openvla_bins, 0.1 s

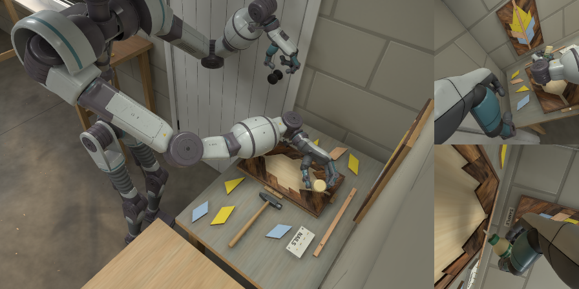R 363 147 1159, -15 90 -40, 99 11 -11, 37, tips 22 27 153, 30 84 154, 6 85 154. L 255 -300 1298, -3 69 73, -89 -35 30, 28, tips 24 -25 133, 25 -92 135, 8 -55 93. Base. Camera 1897, 3 -69 -73

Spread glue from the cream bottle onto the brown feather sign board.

128 129 130 128 128 128 47 128 128 128 128 128 128 128 128 128 128 128 128 128 128 128 60 128 128 128 128 128 128 128 128 128 128 128 128
